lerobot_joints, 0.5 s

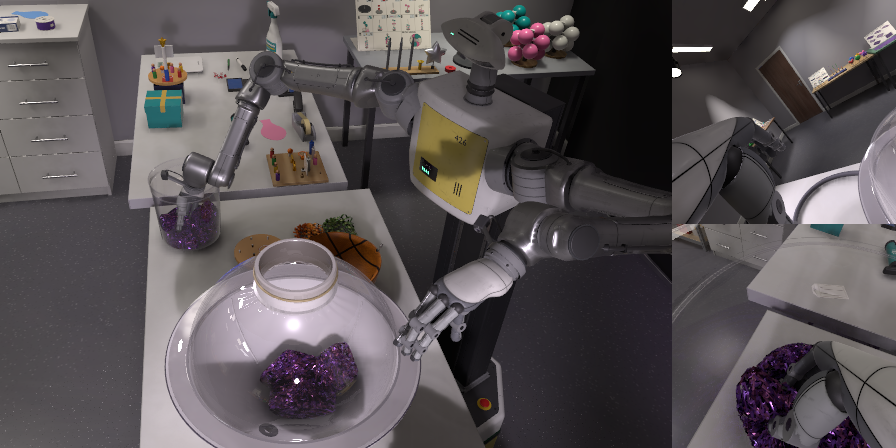R joints 57 76 -98 90 64 -50 168, 604 -589 40, 44 23 -87, -40 -81 -42, 15, tips 15 30 134, 25 62 135, 7 60 136, -11 57 132. L joints 84 108 -70 109 -97 43 -148, 596 433 507, 38 0 -93, -93 0 -38, 104, tips 9 10 133, 25 -112 135, 6 -113 135, -11 -113 131. Torso joints 760. Base. Camera 1102 822 1204, -49 -62 -62, -81 59 5
{"right_j1.pos": 56.9, "right_j2.pos": 76.0, "right_j3.pos": -98.2, "right_j4.pos": 89.7, "right_j5.pos": 64.0, "right_j6.pos": -49.7, "right_j7.pos": 168.4, "right_grip.pos": 14, "right_thumb_x.pos": 15.1, "right_thumb_y.pos": 29.9, "right_thumb_z.pos": 134.4, "right_index_x.pos": 24.7, "right_index_y.pos": 61.7, "right_index_z.pos": 135.3, "right_middle_x.pos": 6.6, "right_middle_y.pos": 60.3, "right_middle_z.pos": 135.7, "right_ring_x.pos": -11.0, "right_ring_y.pos": 56.7, "right_ring_z.pos": 131.8, "left_j1.pos": 84.3, "left_j2.pos": 107.7, "left_j3.pos": -70.2, "left_j4.pos": 108.6, "left_j5.pos": -96.5, "left_j6.pos": 43.4, "left_j7.pos": -147.8, "left_grip.pos": 100, "left_thumb_x.pos": 8.8, "left_thumb_y.pos": 9.9, "left_thumb_z.pos": 133.1, "left_index_x.pos": 24.9, "left_index_y.pos": -112.4, "left_index_z.pos": 134.9, "left_middle_x.pos": 6.5, "left_middle_y.pos": -112.6, "left_middle_z.pos": 135.3, "left_ring_x.pos": -11.4, "left_ring_y.pos": -113.2, "left_ring_z.pos": 131.3, "t1.pos": 760.1, "forward.pos": 0.0, "left.pos": 0.0, "turn_left.pos": 0.0}

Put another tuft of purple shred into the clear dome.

{"right_j1.pos": 57.1, "right_j2.pos": 76.4, "right_j3.pos": -98.0, "right_j4.pos": 90.1, "right_j5.pos": 64.2, "right_j6.pos": -49.9, "right_j7.pos": 168.3, "right_grip.pos": 2, "right_thumb_x.pos": 16.1, "right_thumb_y.pos": 35.9, "right_thumb_z.pos": 133.4, "right_index_x.pos": 24.6, "right_index_y.pos": 58.7, "right_index_z.pos": 135.4, "right_middle_x.pos": 6.8, "right_middle_y.pos": 58.1, "right_middle_z.pos": 134.8, "right_ring_x.pos": -10.9, "right_ring_y.pos": 54.3, "right_ring_z.pos": 130.9, "left_j1.pos": 84.3, "left_j2.pos": 107.6, "left_j3.pos": -70.2, "left_j4.pos": 108.6, "left_j5.pos": -96.6, "left_j6.pos": 43.4, "left_j7.pos": -147.8, "left_grip.pos": 100, "left_thumb_x.pos": 8.8, "left_thumb_y.pos": 9.9, "left_thumb_z.pos": 133.1, "left_index_x.pos": 24.9, "left_index_y.pos": -112.4, "left_index_z.pos": 134.9, "left_middle_x.pos": 6.5, "left_middle_y.pos": -112.6, "left_middle_z.pos": 135.3, "left_ring_x.pos": -11.4, "left_ring_y.pos": -113.2, "left_ring_z.pos": 131.3, "t1.pos": 760.1, "forward.pos": 0.0, "left.pos": 0.0, "turn_left.pos": 0.0}
